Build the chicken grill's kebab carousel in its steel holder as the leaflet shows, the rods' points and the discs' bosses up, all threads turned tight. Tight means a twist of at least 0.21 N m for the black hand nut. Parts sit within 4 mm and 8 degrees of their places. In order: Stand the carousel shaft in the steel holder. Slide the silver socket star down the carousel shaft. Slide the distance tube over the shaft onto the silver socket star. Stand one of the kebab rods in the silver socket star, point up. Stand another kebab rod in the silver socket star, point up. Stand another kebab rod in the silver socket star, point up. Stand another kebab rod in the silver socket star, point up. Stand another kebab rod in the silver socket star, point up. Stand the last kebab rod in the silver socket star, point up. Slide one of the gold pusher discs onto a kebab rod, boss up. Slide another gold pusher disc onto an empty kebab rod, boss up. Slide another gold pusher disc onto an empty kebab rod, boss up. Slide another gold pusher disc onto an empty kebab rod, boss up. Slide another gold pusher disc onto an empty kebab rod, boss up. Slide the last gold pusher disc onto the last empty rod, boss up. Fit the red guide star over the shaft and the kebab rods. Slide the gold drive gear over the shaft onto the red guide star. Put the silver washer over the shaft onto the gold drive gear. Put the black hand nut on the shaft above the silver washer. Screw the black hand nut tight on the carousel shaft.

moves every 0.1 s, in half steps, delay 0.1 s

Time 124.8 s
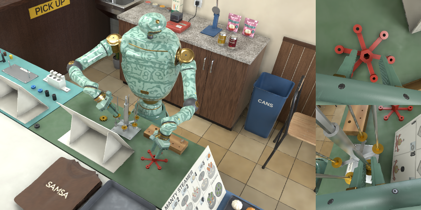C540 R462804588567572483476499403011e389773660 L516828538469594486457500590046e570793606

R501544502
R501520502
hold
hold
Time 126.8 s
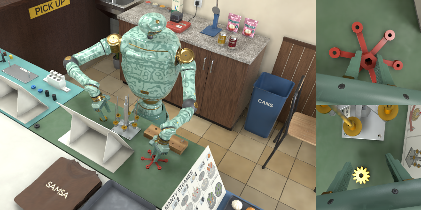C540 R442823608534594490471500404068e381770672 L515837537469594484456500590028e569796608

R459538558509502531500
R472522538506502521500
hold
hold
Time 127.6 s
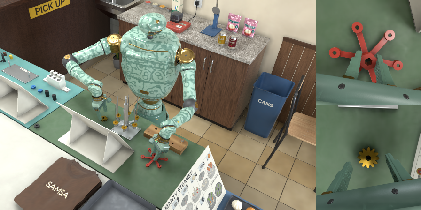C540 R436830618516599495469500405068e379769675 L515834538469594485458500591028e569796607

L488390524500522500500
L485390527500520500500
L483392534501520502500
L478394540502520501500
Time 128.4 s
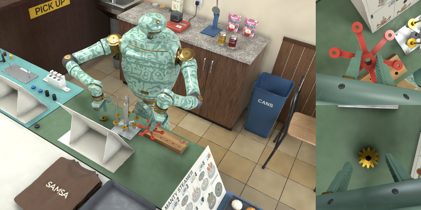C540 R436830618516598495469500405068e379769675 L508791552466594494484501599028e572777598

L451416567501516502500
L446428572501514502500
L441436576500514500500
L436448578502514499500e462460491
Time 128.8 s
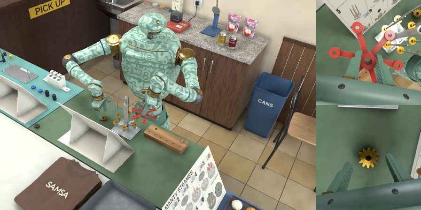C540 R436830618516599495469500405068e379770675 L497774568466594498496501600028e570765594

L432454581502514499500
L431466583501512502500
L430476586501512502500
L429492584500510500500e440492503
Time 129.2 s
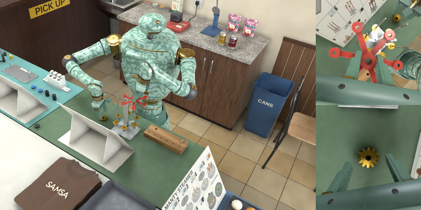C540 R436830618516599495469500405068e379770675 L485766583466594501505500600028e561757593

L432502579500510500500
L459504550
L487500519
hold
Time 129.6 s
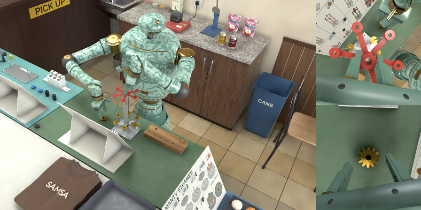C540 R436830618516598495469500405068e379770675 L472766598466594503511500599028e551756594

L502496499
L500500500
L502518499500504500500
L503538497499506498500
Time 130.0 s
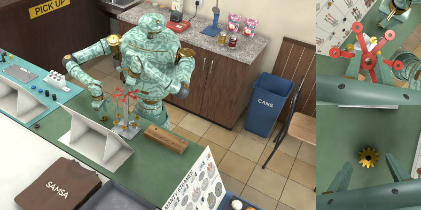C540 R436830618516598495469500405068e379770675 L472766598466594504511500599028e551756594

L503546497
L502546499e502548508
L501528502e500534506
R501500502 Le501514502
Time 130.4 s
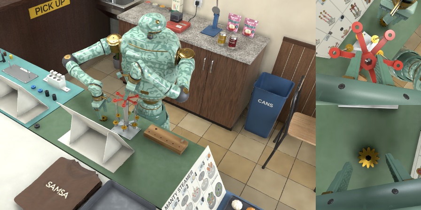C540 R436830618516598495469500405068e379769675 L473775597466594505514500599028e551764595

hold
hold
hold
L500512500
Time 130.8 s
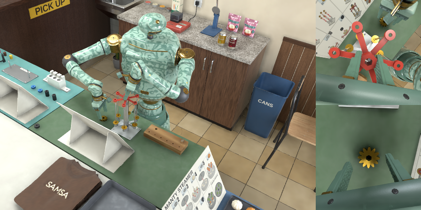C540 R436830618516598495469500405068e379770675 L473775597466594504514500599028e551765595

hold
hold
L500508500
L500490500
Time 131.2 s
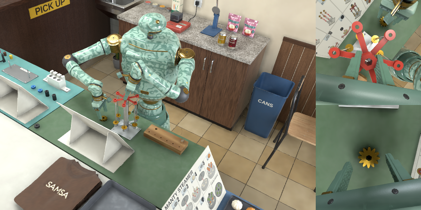C540 R436830618516598495469500405068e379770675 L473775597466594504514500599028e551765595

L500466500
L501444502
L501442504
L501464502
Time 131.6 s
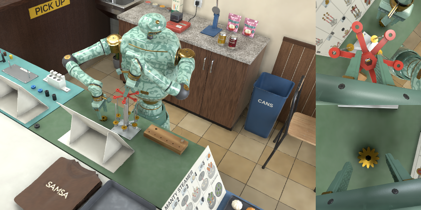C540 R436830618516598495469500405068e379770675 L473768597467594504514500599028e551759594

L500486500
hold
hold
hold
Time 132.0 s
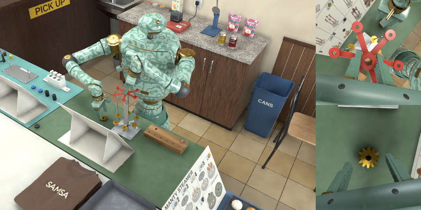C540 R436830618516598495469500405068e379770675 L473765597467594504514500599028e551754594

L501514502
L500530500498500499500e499528502
L502538499e499538504
L502538501499500498500
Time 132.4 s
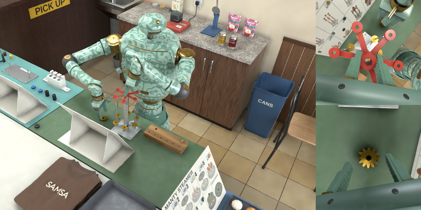C540 R436830618516598495469500405068e379770675 L473770597467595503514501599028e551757594

L501538502
L501536502
L501522502
hold
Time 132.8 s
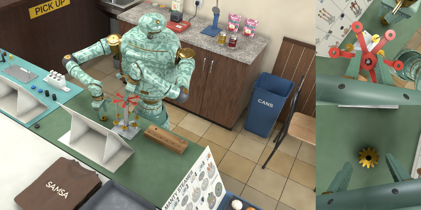C540 R436830618516598495469500405068e379770675 L473778597468595504514501599028e551765595

hold
hold
hold
hold
L500506500
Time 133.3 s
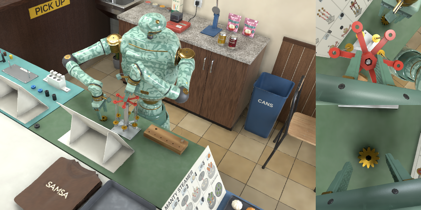C540 R436830618516598495469500405068e379769675 L473778597468595504514501599028e551765595

L500516500
L501520502
L501520502
L501520502499498498500
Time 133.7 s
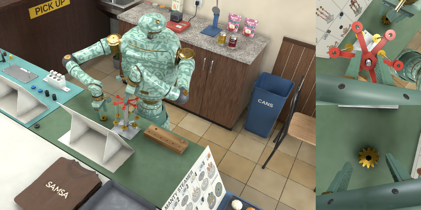C540 R436830618516598495469500405068e379770675 L473781597468595504514501599028e551768596

L501518502e497522505
L501510502e497518505
Le501508502
hold
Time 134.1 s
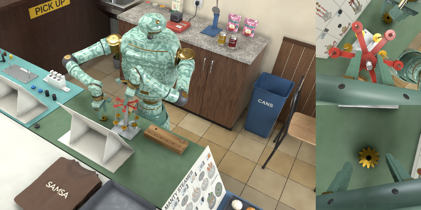C540 R436830618516598495469500405068e379770675 L472785597469595503513501599028e551772596

hold
hold
hold
R502524501 L500500500500500500516
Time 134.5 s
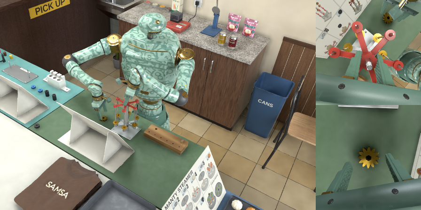C540 R436830618516598495469500405068e379770675 L472785597469595503513501599028e551772596

R502546501498500499496 L502496499
R502540501 L510474499
R501520502 L522450498500498500500
R501508502 L545448491501490498500
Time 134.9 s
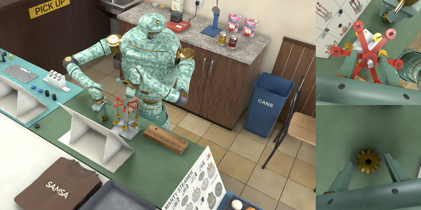C540 R436837618517598494469499405064e380773675 L473783597469595503513501599044e552770596

R501502502500500500468 L569464479503480495496
L586498472504472493500e578484496
R502498499501500502490 L593530468505468490497e583508505
R502498499500500500490 L592548466505466490500e583520511
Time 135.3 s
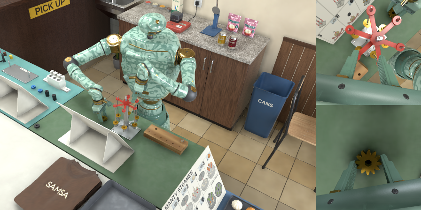C540 R436838618517598494469499405049e380774676 L486776593471596500500499600040e564762593

R501498502500500500490 L592554466505466490500e582522517
L589556469505466490500e577524521
L587556470505466490496e572522524
L589558469505466488500e569522527
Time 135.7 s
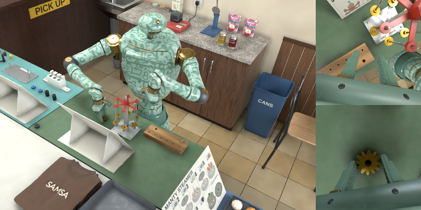C540 R436838618517598494469499405049e380774676 L505787585478597498475496597037e581767596

L590558471505468488497e565520529
L590558471505466490500e562520532
R500498500 L588556472505466490500e556518533
L588556474505466488500e552516535
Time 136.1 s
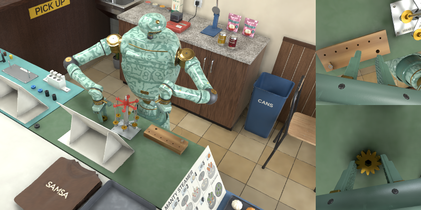C540 R436838618517598494469499405049e380774676 L523800578485599497452495587030e595772603

L586556474503466489500
L586556474503464491500
L589554476505464490500
L592554479505466490500
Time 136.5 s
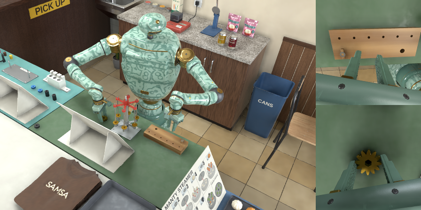C540 R436838618517598494469499405049e380774675 L541812572493600498431497572030e606774610

L586548481503468491500
L553528488502480493500
L520508496
hold
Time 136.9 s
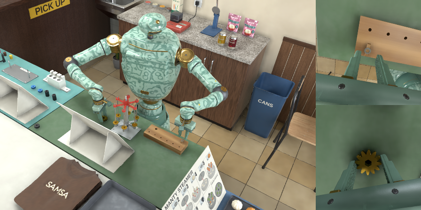C540 R436838618517598494469499405049e380774675 L558822568499600500417499555030e612775615

hold
R504454501500494500500
R506410500500486500500
R510386499500482500500
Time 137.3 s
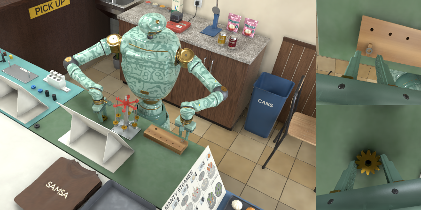C540 R436835618517598494471499404049e380772675 L558822568500600500417500555030e612775615

R514386498500482500500
R517386495500482500500
R521388492502482499500
R528388488502484499500
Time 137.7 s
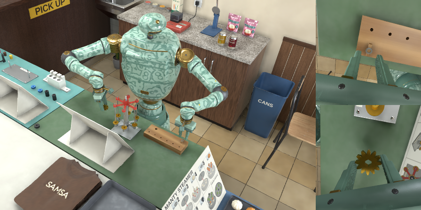C540 R439811618517598496483499401049e379760671 L558822568500600500417500555030e612775615

R533390484500484500500
R540392480500484500500
R547398476500486500500
R557406468500486500500
